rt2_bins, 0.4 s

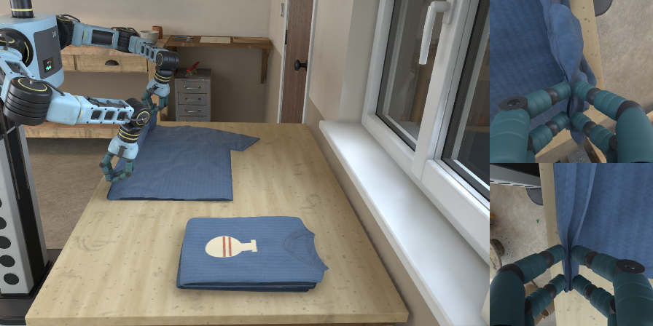R 355 -246 849, -36 0 -93, 93 0 -36, 2, tips 19 -11 129, 19 7 128, -19 7 128, -19 -11 130. L 402 221 919, -33 18 -93, -90 25 37, 0, tips 19 9 129, 19 -7 128, -19 -8 129, -19 8 129. Base. Camera 690 -1455 1450, 5 91 -41, 100 -4 3

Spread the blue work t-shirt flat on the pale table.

0 135 128 121 128 143 128 255 128 128 128 128 128 128 128 128 128 128 128 128 154 129 106 119 138 107 255 128 128 128 128 128 128 128 128 128 128 128 128 128 128 128
